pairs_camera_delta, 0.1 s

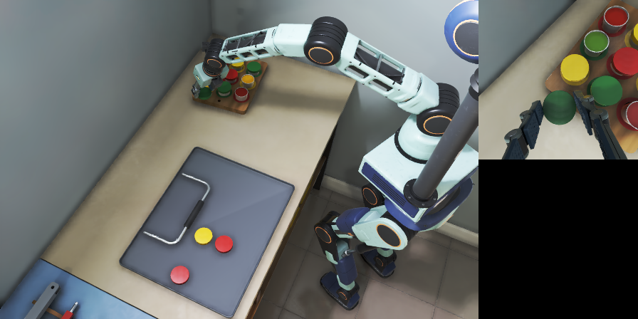R -123 -245 1626, -22 23 95, 85 -44 30, 52. Base. Camera 2072, 0 -57 -82

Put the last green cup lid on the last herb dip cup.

position x=+9 y=-43 z=+31 rotation rx=+0.0 ry=+2.8 rz=+4.1 grip=-3
